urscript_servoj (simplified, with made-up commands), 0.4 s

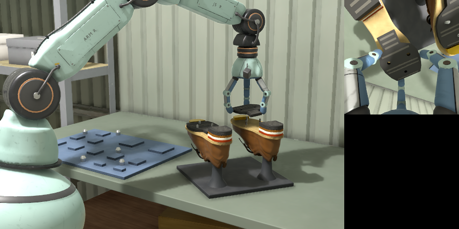R joints 27 35 68 5 68 -118, 524 -273 973, 0 0 -100, 2 100 0, 90, tips 0 -55 147, 45 26 147, -46 25 147. Torso joints 232. Base. Camera -780 -982 1295, 78 59 -23, 60 -80 -1
servoj([0.4795, 0.6189, 1.1841, 0.0826, 1.1924, -2.0522])
rq_move(93)
set_thumb([0.000, -0.055, 0.147])
set_index([0.045, 0.026, 0.147])
set_middle([-0.046, 0.025, 0.147])
set_torso([0.232])
set_base([0.000, 0.000, 0.0000])

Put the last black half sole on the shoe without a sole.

servoj([0.4997, 0.6704, 1.1306, 0.0931, 1.2218, -2.1137])
rq_move(100)
set_thumb([0.000, -0.053, 0.147])
set_index([0.044, 0.025, 0.147])
set_middle([-0.044, 0.024, 0.147])
